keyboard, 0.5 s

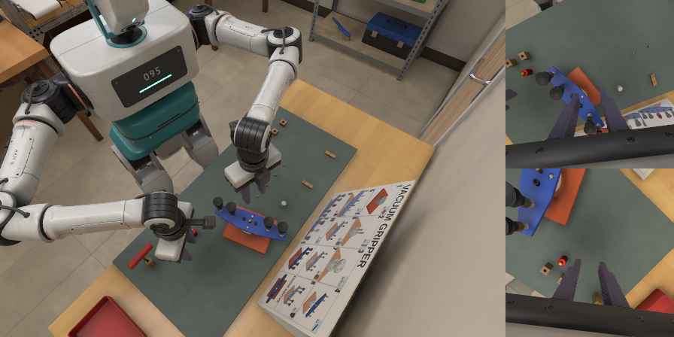R -183 767 212, 0 100 0, -14 0 -99, 36. L -7 701 343, 0 100 0, 80 0 60, 40. Base. Camera 863, -1 86 52, 100 2 0

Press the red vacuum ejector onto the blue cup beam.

R> a7 f25 w61 L> d94 f40 w44 x8
